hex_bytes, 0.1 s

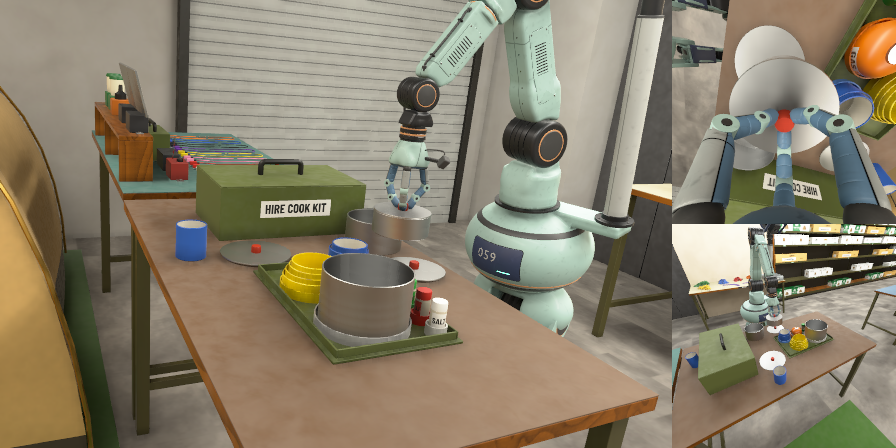R 189 325 1327, 0 100 -1, -95 0 -32, 16, tips 0 -16 144, 14 8 145, -14 8 145. Base. Camera 490, 3 28 96, 100 -9 0

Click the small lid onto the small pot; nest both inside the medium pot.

6FB8657D080C7FE86FDDA800800800800800800800800800800800800
